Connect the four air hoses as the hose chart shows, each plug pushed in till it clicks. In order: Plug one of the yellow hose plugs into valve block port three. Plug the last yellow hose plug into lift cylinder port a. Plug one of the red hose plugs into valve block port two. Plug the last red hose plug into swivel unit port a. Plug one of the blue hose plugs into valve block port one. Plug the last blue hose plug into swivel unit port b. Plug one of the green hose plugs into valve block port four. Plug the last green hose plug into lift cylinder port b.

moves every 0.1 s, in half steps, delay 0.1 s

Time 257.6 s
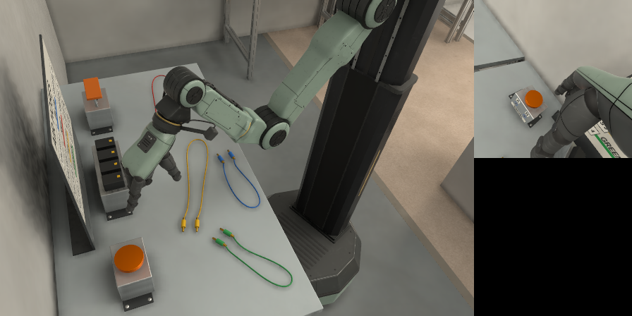C547 R458690396500600500429500430080t520487647i520621650m508553590r487548580e528690456

R500530500e496536498
R500514500e493522496
hold
hold
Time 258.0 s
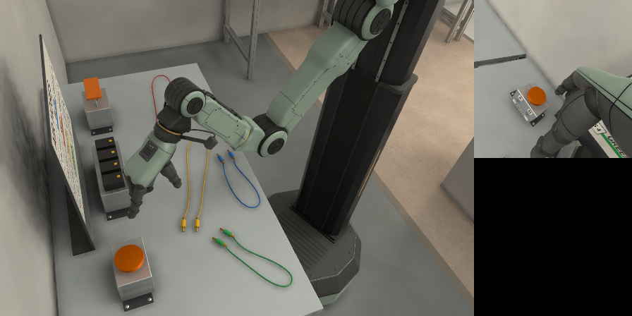C547 R458696396500600500429500430080t520487647i520621650m508553590r487548580e528698456

hold
hold
R502512505499502497500t500501500i499500500
R504522514497506496500t500504501i500496500
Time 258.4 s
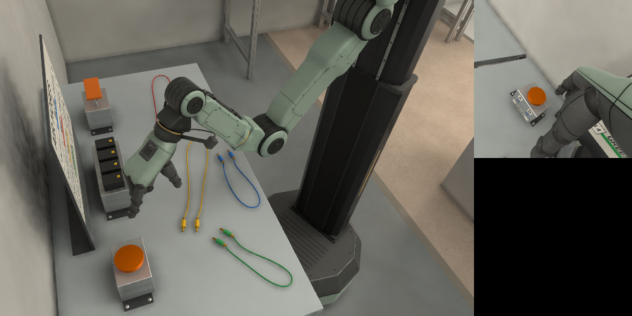C547 R458696396500600500429500430080t520487647i520621650m508553590r487548580e527698456

R507536522497510494500t500507501i500493500
R510548528495512493500t500510501i500491500
R511556531494514490500t500511501i500491500
R511556531492514489500t500511500i500490500
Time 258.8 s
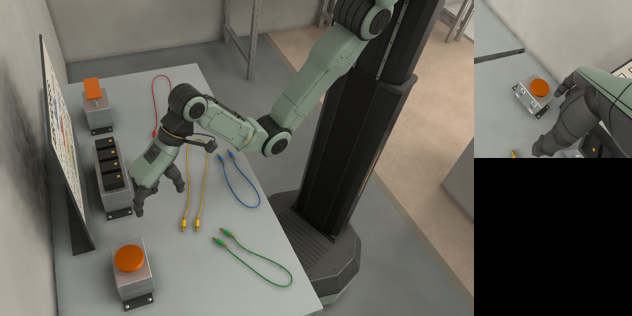C547 R460705401505600497423502436067t520496649i520612650m508553590r487548580e531702460

R510554532493514492500t500511500i500489497
R512556533493516492500t500510499i500489490
R512556533494516490500t500508496i501490486
R513556532494514490500t500510489i502491484
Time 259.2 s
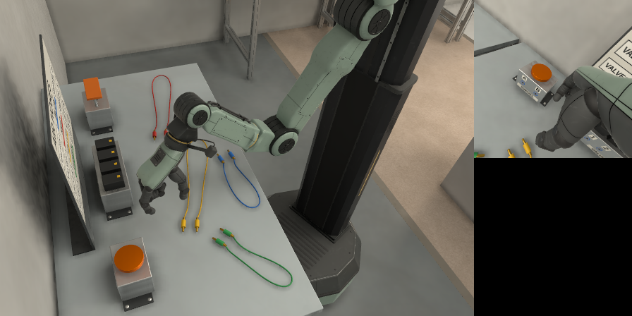C547 R463717408512599490417505445046t520510649i520596644m508553590r487548580e538709468

R511556531491514491500t501511482i502491489
R512556533490516493500t502509484i502491495
R512554533492516494500t501508490i501490499
R512554533492516494500t501508496i501495500
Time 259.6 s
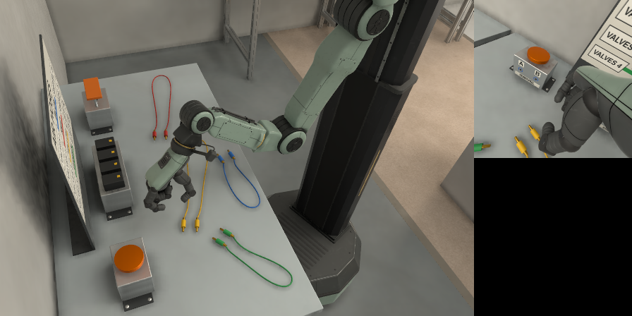C547 R465729415517597482411507455027t522522631i522585630m508553590r487548580e546714475

R513556532490516493500t500509499i500496500
R511554531492514494500i500498500
R508540523494510495500t500502500
R507526517496508495500t500501500
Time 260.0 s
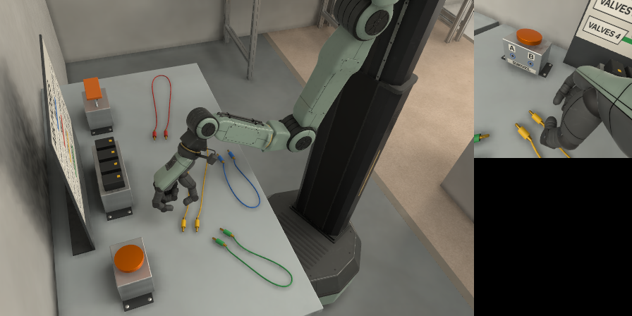C547 R468741421520594474407510464015t522532629i523579631m508553590r487548580e555719482

R504514509t500502500
Rt501501499i501497499m500500499r500500499
Rt501500500i500499500m500499500
Rt500501500m500500501
R499500497i500501500m500500501
